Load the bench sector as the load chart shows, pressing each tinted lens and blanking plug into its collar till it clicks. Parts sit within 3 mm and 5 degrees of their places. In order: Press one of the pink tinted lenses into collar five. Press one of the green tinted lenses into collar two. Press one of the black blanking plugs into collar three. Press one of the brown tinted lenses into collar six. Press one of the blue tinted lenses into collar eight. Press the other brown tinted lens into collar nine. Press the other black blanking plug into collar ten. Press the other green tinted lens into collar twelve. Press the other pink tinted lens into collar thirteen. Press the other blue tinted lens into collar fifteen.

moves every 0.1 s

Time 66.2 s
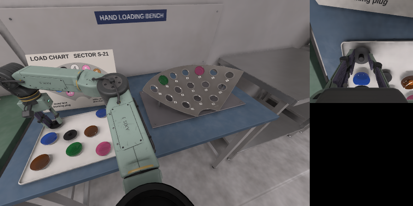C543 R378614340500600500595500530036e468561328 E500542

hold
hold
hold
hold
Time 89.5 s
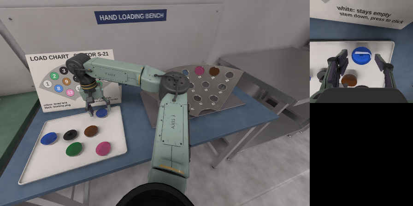C543 R429613357500600500595500530074e516563333 E500542

hold
hold
R500500501500500500460
R500500501500500500460
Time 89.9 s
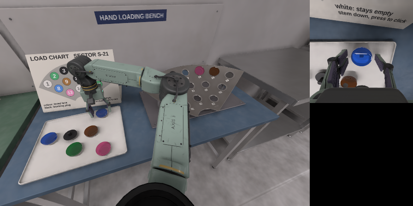C543 R429614357500600500595500530073e516563333 E500542

R500500500500500500460
R500500499500500500460
R500500500500500500460
R500500500500500500460
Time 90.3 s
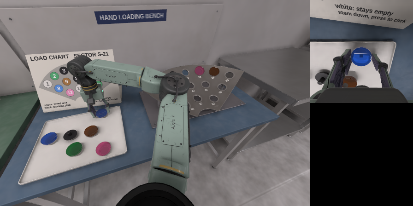C543 R429614357500600500595500530057e516563333 E500542

R500500500500500500490
R500500500500500500490
R500500500500500500490
hold
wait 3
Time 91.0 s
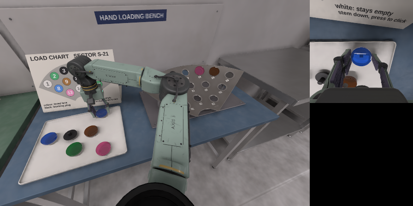C543 R429614357500600500595500530056e516563333 E500542

R500492500
R501482500
R507469496501501501500
R514460491501501502500
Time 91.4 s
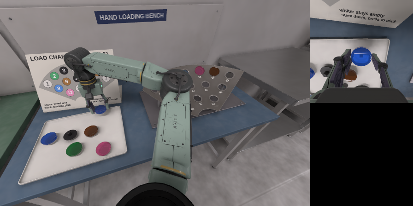C543 R430606357499600500595500530056e517559332 E500542

R526457486501501504500
R536458483501502505500
R544464483501502505500
R549467484501502505500e550499478
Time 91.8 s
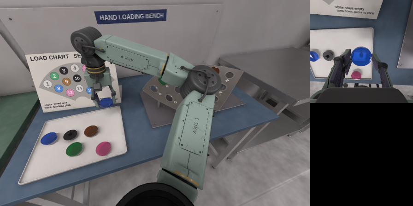C543 R445589350492600504596507528056e533553325 E500542

R552472486502503506500
R555476490502503506500e555499465
R557481494502503506500e554497458
R560485498502503507500e551507458
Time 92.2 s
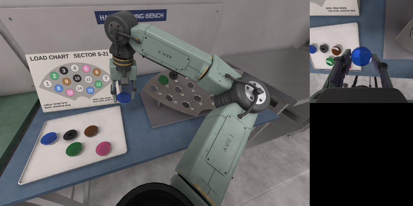C543 R468578345483598508596515524056e557553311 E500542

R560490503502503507500e547509455
R561495508502503507500e542511454
R560499512502503507500e534520461
R559504517502503507500e527528469
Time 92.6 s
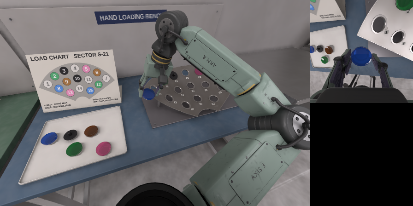C543 R497575349471595513594526520056e575560293 E500542

R555510522502502506500e519527477
R551514526502502505500e514527483
R546519529502502504500
R541523530502502503500
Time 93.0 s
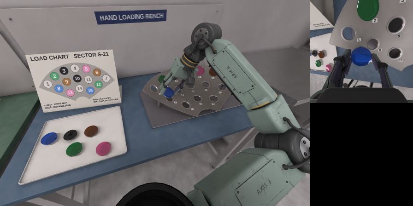C543 R519582361464592516592533518056e581572285 E500542

R527521524502502502500
R513516516
R504508508
hold
